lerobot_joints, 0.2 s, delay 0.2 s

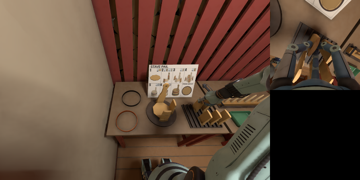R joints 41 24 108 34 33 23, 419 -301 131, 31 3 -95, 1 -100 -2, 8, tips 0 -16 147, 7 7 144, -7 7 144. Torso joints 273. Base. Camera 51 209 700, 65 -1 -76, -2 -100 0
{"j1.pos": 40.8, "j2.pos": 24.1, "j3.pos": 108.0, "j4.pos": 33.7, "j5.pos": 33.3, "j6.pos": 22.5, "grip.pos": 6, "thumb_x.pos": 0.0, "thumb_y.pos": -16.1, "thumb_z.pos": 146.7, "index_x.pos": 7.3, "index_y.pos": 7.2, "index_z.pos": 144.0, "middle_x.pos": -7.1, "middle_y.pos": 7.0, "middle_z.pos": 144.2, "t1.pos": 273.3, "forward.pos": 0.0, "left.pos": 0.0, "turn_left.pos": 0.0}

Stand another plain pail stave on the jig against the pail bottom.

{"j1.pos": 41.1, "j2.pos": 21.7, "j3.pos": 107.2, "j4.pos": 31.2, "j5.pos": 36.1, "j6.pos": 25.3, "grip.pos": 0, "thumb_x.pos": 0.0, "thumb_y.pos": -4.1, "thumb_z.pos": 141.0, "index_x.pos": 3.1, "index_y.pos": -1.7, "index_z.pos": 140.8, "middle_x.pos": -3.9, "middle_y.pos": -3.2, "middle_z.pos": 140.5, "t1.pos": 273.4, "forward.pos": 0.1, "left.pos": 0.0, "turn_left.pos": 0.0}
